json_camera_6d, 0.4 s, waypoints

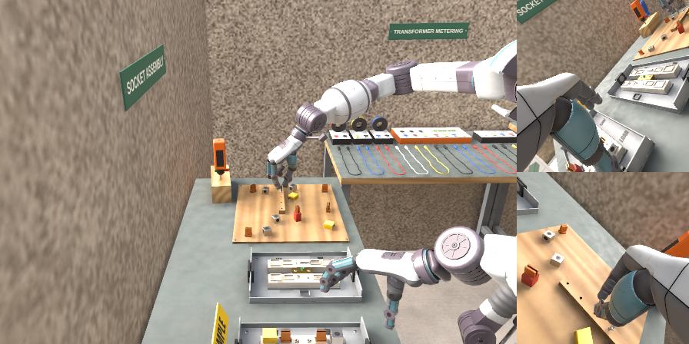R 82 41 1514, 1 91 41, -95 14 -29, 0, tips 21 44 153, 24 71 155, 9 55 91. L 212 272 899, -30 84 45, 80 47 -36, 119, tips 21 14 152, 30 -130 154, 6 -130 154. Base. Camera 1592, -1 -91 -41
{"right": {"position": [0.082, 0.041, 1.514], "rotation": [0.319, 0.391, -0.864, -0.948, 0.141, -0.287], "gripper": 0.000, "thumb": [0.021, 0.044, 0.153], "index": [0.024, 0.071, 0.155], "middle": [0.009, 0.055, 0.091]}, "left": {"position": [0.212, 0.272, 0.899], "rotation": [0.514, -0.255, 0.819, 0.804, 0.475, -0.357], "gripper": 0.119, "thumb": [0.021, 0.014, 0.152], "index": [0.030, -0.130, 0.154], "middle": [0.006, -0.130, 0.154]}, "base": [0.000, 0.000, 0.000]}

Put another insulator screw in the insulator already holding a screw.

{"right": {"position": [0.098, 0.098, 1.363], "rotation": [0.649, 0.306, -0.696, -0.760, 0.285, -0.584], "gripper": 0.000, "thumb": [0.021, 0.046, 0.153], "index": [0.024, 0.068, 0.155], "middle": [0.009, 0.055, 0.090]}, "left": {"position": [0.212, 0.273, 0.899], "rotation": [0.514, -0.256, 0.819, 0.805, 0.474, -0.358], "gripper": 0.119, "thumb": [0.021, 0.014, 0.152], "index": [0.030, -0.130, 0.154], "middle": [0.006, -0.130, 0.154]}, "base": [0.000, 0.000, 0.000]}
